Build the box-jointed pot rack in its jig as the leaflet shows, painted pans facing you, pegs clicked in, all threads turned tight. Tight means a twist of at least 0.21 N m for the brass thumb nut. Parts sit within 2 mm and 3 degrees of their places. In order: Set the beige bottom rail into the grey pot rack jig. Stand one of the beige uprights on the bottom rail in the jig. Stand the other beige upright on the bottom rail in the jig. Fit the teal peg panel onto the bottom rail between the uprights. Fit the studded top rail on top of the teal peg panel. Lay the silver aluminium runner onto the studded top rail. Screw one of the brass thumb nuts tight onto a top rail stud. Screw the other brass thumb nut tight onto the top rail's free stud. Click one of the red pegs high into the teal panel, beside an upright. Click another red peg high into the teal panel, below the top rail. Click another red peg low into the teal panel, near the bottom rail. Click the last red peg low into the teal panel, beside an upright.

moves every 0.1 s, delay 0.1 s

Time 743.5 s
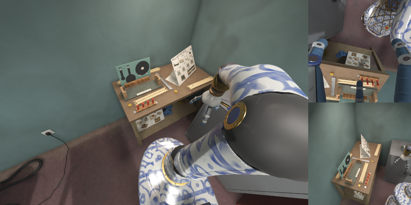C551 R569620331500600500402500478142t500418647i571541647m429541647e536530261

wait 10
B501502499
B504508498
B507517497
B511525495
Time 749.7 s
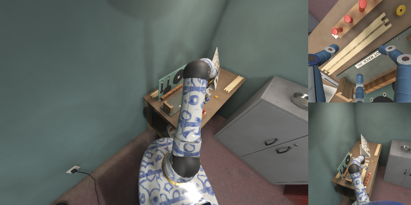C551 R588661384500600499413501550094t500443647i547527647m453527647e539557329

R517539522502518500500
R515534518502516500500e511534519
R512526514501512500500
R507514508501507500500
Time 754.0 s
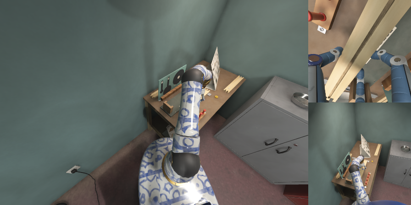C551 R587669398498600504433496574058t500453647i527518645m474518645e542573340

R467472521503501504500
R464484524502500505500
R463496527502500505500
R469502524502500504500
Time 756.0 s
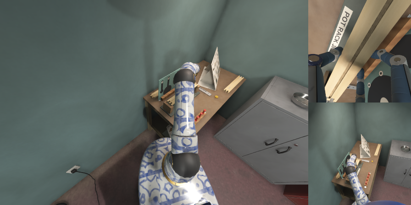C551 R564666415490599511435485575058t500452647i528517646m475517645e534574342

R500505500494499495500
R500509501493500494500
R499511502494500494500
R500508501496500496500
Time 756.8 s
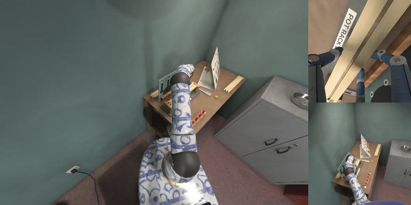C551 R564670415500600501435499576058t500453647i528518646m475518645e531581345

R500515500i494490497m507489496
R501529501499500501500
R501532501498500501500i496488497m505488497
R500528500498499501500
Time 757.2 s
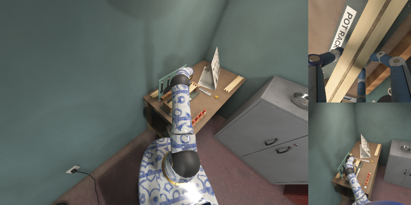C551 R564679415499600500435499576053t500454647i523519644m479519643e532585347

R500521500i497488497m502487498
R501515500500500501500
R501507501i499488498
Rt500515497i497495499m504494498
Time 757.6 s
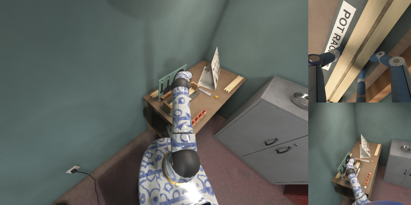C551 R564687415498600498435500576053t500453647i522519643m479519644e534592349

Rt500505500i500497500m501497500
Rt500499500i501500500m499500500
Ri501500500m498500500
Rt500499500i502500500m497500500
Rt500498500i502501500m497501500
Rt500495500i508503501m492503501
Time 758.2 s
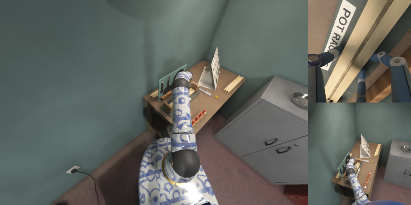C551 R564688416497600498435500576057t500451647i523520644m478520644e534592349

Rt500489500i521508502m479508502
Ri521507502m479507502
Rt500496500m484505501
Rt500501500i507502501
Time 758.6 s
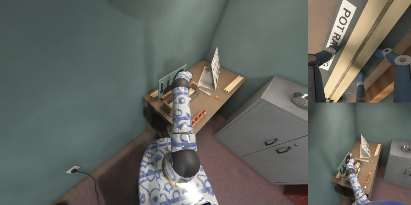C551 R564688416498600498434500576087t500441647i540526646m460526646e534592349

Rt500503500m496500500
Rt500504500i502500500
hold
hold
R499487500
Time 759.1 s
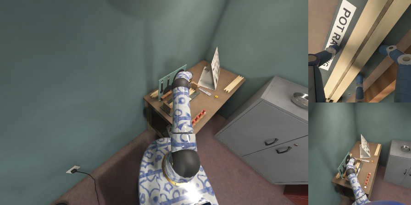C551 R564688416498600498434500576094t500444647i547528647m453527647e534592349

R497473499500499499500t500502500i497498500m503499500
R490465496500495497500t500508500i495497500m504498500
R484461493500492495500t500510500m504498500e474470489
R479458491501490493500t500504500i496497500m504497500
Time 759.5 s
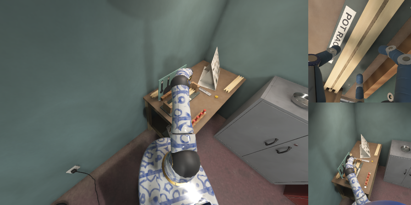C551 R563680415499600499433500574091t500446647i546527646m454527647e531585347

R476456490501488492500t500504500i496497500m504497500
R475455489501488492500i496498500m504497500
R475456489501488492500t500504499i496498500m504498500
R476456489501487492500t500501500i499499500m502499500
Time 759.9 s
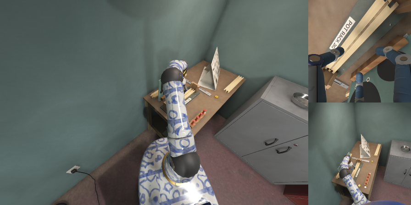C551 R552659411511599502421507561077t500454647i540523646m459523647e518569338

R475456490501487492500
R473457490500487491500t500499500e476478473
R470459491500486490500e476482473
R465463493501484489500e478484473
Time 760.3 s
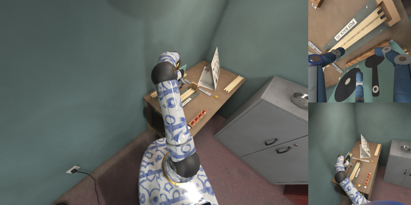C551 R541639406522597508412517544074t500455647i539522646m461522647e507557326

R461468495501482489500e478488474
R456476498500479488500
R452483501500478487500
R450491504500477486500
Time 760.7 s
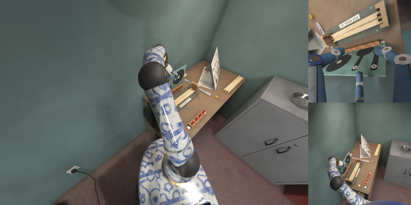C551 R527626405533593516407529523074t500455646i539522646m461522647e498551314

R450499506500476485500
R454511510500476485500
R461523514500478485500
R476535517499482487500e474526507
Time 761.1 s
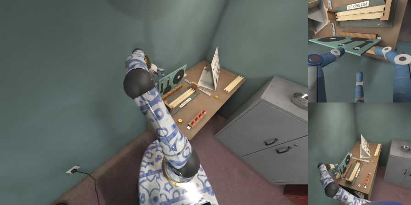C551 R503624408546583532416552486074t500455646i539522646m461522647e487554309

R489544518499487490500
R500547518500491492500
R506548517500493493500
R508549517499494493500
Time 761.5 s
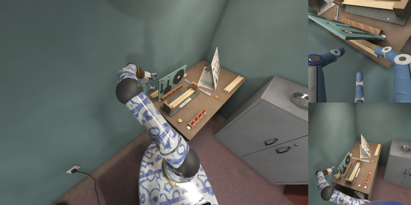C551 R496642415551575542431565468074t500455646i539522646m461522647e477567314

R509549517499494494500
R509548518500494494500
R509546517500495494500
R507541514499495495500e496537513
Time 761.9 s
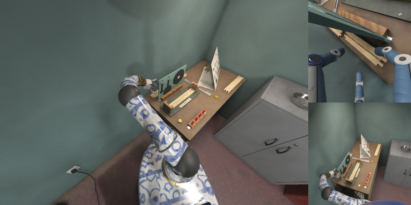C551 R499663423555570546442571461074t500455646i539522646m461522647e474582323

R506532511500496496500
R504517506
R502505502500499500500
hold
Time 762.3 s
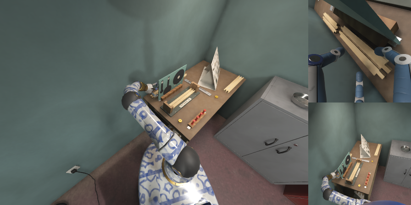C551 R502677428557567548449575457074t500455646i539522646m461522647e473595327

hold
R499509499501499500500
R498517498501498501500
R499518498
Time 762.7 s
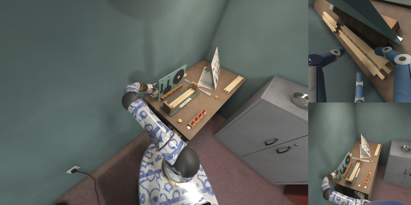C551 R501678428556567549449575457074t500455646i539522646m461522647e473596327

R500515499
R500513500
R500512500
R500507499
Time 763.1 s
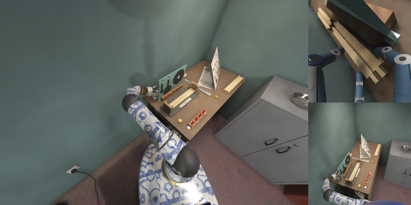C551 R501685428555567550449574456074t500455646i539522646m461522647e472600328

hold
R500501500
Rt500503500i497500500m503500500
Rt500508500i492497500m508497500
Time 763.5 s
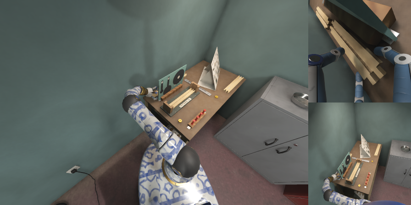C551 R501687427555567550449574457073t500455646i539521646m461521646e472602328

Rt500512500i489496500m511495500
Rt500512500i489495500m511495500
Rt500501499i496499499m504499499
Rt500503498i489495496m512495496
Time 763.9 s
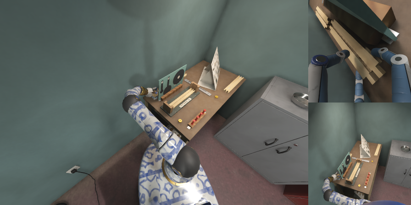C551 R501688427555567550449574456056t500468647i533517647m466518647e472602328

Rt500509496i481491493m520490492
Rt500512496i479490492m522489492
Rt500508497i479492493m521492493
Rt500502499
